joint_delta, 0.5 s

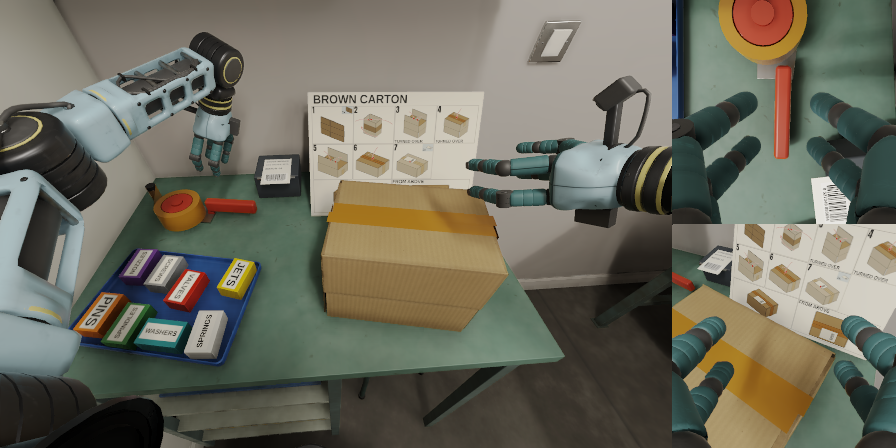R joints 63 57 -40 127 74 -60 110, 505 -94 295, 63 62 -47, 70 -71 0, 77, tips 18 -47 131, 19 47 131, -19 46 131, -19 -47 131. L joints 102 48 -98 59 78 -103 -157, 557 463 162, -8 33 -94, 97 25 0, 35, tips 18 25 131, 19 -26 131, -19 -26 131, -19 26 131. Torso joints 662. Base. Head 18 46. Camera 131 26 514, 66 22 -72, 31 -95 0

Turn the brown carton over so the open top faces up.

R500500500500500500500501t500500500i500500501m500500500r500500500 L500500500500500500500495t500498500i500503500m500502500r500497500 B500500500
